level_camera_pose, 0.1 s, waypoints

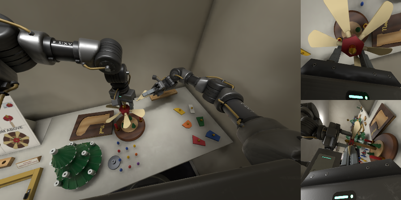R -36 412 418, -82 1 -58, -28 87 41, 2. L -128 423 336, 0 100 0, -96 0 28, 51. Base. Camera 607, 0 74 68, 100 0 0
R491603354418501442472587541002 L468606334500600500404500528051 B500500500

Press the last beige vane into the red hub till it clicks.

R484606347420491441465587535000 L468606334500600500404500528042 B499500501
